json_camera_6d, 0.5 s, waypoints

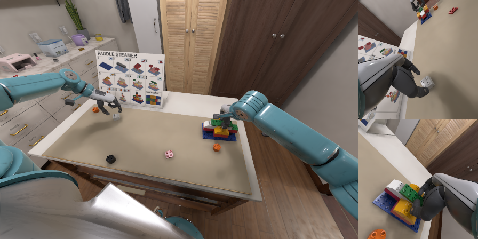R 200 18 559, 0 68 73, 11 -73 68, 7, tips 17 31 104, 18 63 107, 6 44 74. L -352 -41 641, 0 68 73, -95 23 -21, 27, tips 15 -17 124, 15 -76 125, 6 -43 75. Base. Head 27 47. Camera 498, 0 -69 -73
{"right": {"position": [0.200, 0.018, 0.559], "rotation": [-0.994, -0.081, 0.078, 0.113, -0.725, 0.679], "gripper": 0.007, "thumb": [0.017, 0.031, 0.104], "index": [0.018, 0.063, 0.107], "middle": [0.006, 0.044, 0.074]}, "left": {"position": [-0.352, -0.041, 0.641], "rotation": [0.311, 0.695, -0.648, -0.951, 0.226, -0.213], "gripper": 0.027, "thumb": [0.015, -0.017, 0.124], "index": [0.015, -0.076, 0.125], "middle": [0.006, -0.043, 0.075]}, "base": [0.000, 0.000, 0.000], "head": [0.467, 0.817]}

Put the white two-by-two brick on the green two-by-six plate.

{"right": {"position": [0.202, 0.039, 0.577], "rotation": [-0.993, -0.077, 0.090, 0.118, -0.709, 0.695], "gripper": 0.012, "thumb": [0.017, 0.028, 0.109], "index": [0.017, 0.065, 0.108], "middle": [0.006, 0.043, 0.075]}, "left": {"position": [-0.351, -0.040, 0.642], "rotation": [0.311, 0.695, -0.649, -0.951, 0.226, -0.214], "gripper": 0.027, "thumb": [0.016, -0.018, 0.124], "index": [0.015, -0.076, 0.125], "middle": [0.006, -0.043, 0.075]}, "base": [0.000, 0.000, 0.000], "head": [0.464, 0.818]}
